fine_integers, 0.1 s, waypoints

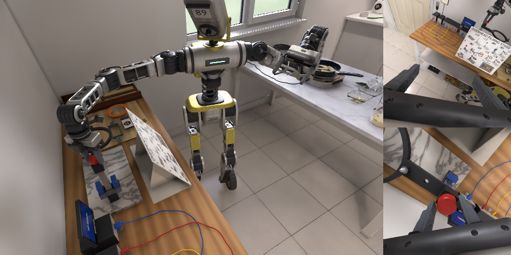R 442 -570 277, 0 0 -100, 42 91 0, 47. L 327 237 446, 40 -70 -59, -84 -54 8, 110. Base. Camera 1037 -279 849, -76 11 -64, 19 98 -5
44150,-57028,27693,6803,30647,37,4689,32732,23674,44565,21630,-11222,10347,11000,0,0,0

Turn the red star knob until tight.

44144,-56923,27613,6546,30706,28,4689,32641,23718,44576,21629,-11220,10347,11000,0,0,0
